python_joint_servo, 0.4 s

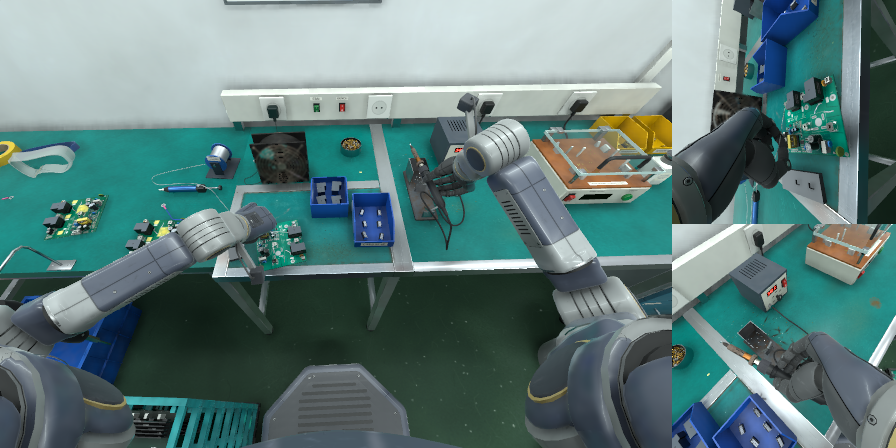R joints 53 56 -65 101 35 -93 109, 559 -256 149, 38 49 -78, 37 -86 -36, 12, tips 15 34 124, 21 62 125, 5 59 125, -12 57 122, -27 57 109. L joints 62 60 -102 115 27 -63 6, 472 183 53, 28 37 -89, -70 71 7, 0, tips 16 -42 107, 19 -51 108, 6 -44 65, -10 -42 57, -21 -41 52. Torso joints 505. Base. Head -2 54. Camera 106 -3 606, 58 -2 -81, -4 -100 0
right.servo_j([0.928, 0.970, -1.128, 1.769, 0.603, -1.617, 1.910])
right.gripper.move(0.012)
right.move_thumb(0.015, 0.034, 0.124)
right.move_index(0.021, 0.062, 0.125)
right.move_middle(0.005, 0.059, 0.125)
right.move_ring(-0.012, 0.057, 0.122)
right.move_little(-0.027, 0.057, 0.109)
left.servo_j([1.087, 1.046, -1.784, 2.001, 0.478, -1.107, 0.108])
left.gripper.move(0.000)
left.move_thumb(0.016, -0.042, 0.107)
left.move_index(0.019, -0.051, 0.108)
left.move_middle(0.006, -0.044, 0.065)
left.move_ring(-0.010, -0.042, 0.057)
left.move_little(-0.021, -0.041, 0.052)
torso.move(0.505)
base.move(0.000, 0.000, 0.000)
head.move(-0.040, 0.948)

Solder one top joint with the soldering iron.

right.servo_j([0.880, 0.989, -0.999, 1.601, 0.710, -1.678, 1.995])
right.gripper.move(0.000)
right.move_thumb(0.011, 0.062, 0.112)
right.move_index(0.021, 0.055, 0.123)
right.move_middle(0.005, 0.045, 0.117)
right.move_ring(-0.011, 0.052, 0.120)
left.move_thumb(0.018, -0.047, 0.104)
left.move_index(0.019, -0.047, 0.105)
left.move_little(-0.021, -0.040, 0.053)
